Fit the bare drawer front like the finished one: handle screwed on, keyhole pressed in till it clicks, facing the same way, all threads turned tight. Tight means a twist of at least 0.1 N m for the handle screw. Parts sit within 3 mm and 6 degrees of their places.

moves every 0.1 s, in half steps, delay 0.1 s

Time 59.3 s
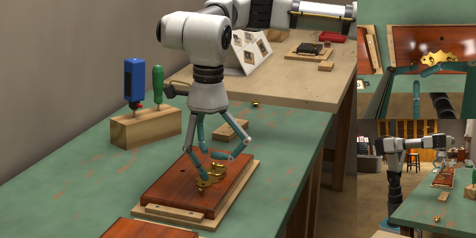C519 R515626527500600500579500561009t500500700i514508646m486508646e547553611

hold
R502496498
hold
hold
Rt500495502i502501506m499501506
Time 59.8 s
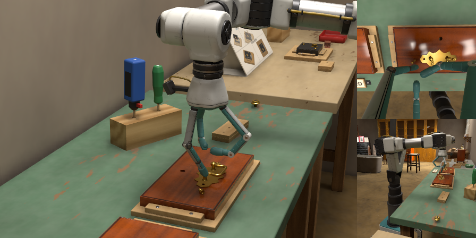C519 R515624527500600500579500561009t500500700i514508646m486508646e547552610

Rt500472507i513507528m487507528
Rt500438507i539522548m461522548
Rt500420499i555532544m444532544
Rt500435492i547527523m453527523
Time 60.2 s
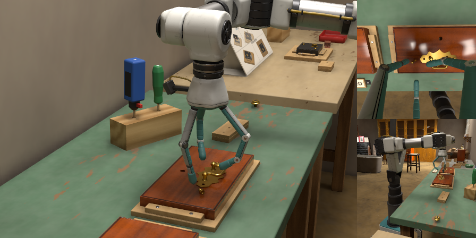C519 R515624527500600500579500561110t500438707i553530695m447530695e547552611

Ri527516505m473516505
Ri513508500m487508500
hold
hold
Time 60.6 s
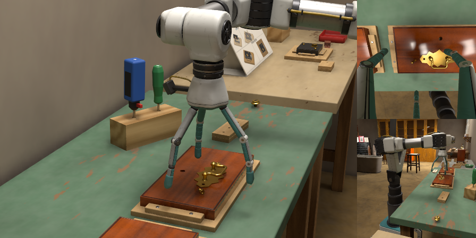C519 R515624527500600500579500561175t500404699i583548699m417548700e547552611

R500500496500482500500t500506500i493496500m507496500
R500500494500464500500t500512500i490494500m510494500
R497500492500434500500t500512500i490494500m509495500
R497500492500412500500t500512500i491494500m509495500
